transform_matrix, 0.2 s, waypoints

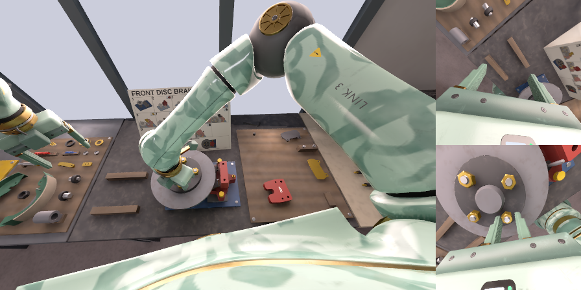R 319 71 130, -1 -1 -100, -62 -78 1, 29. L 430 368 245, 0 0 -100, 53 -85 0, 89. Base. Head -12 54. Camera 117 -15 601, 57 -12 -81, -21 -98 0
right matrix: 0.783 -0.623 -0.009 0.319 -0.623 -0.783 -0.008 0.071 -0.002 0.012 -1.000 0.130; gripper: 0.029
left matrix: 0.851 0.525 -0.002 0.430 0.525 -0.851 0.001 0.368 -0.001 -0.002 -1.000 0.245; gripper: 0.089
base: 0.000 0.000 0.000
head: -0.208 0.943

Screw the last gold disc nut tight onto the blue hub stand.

right matrix: 0.782 -0.624 -0.005 0.320 -0.624 -0.782 -0.006 0.069 0.000 0.008 -1.000 0.153; gripper: 0.035
left matrix: 0.851 0.526 -0.002 0.430 0.526 -0.851 0.001 0.368 -0.001 -0.002 -1.000 0.245
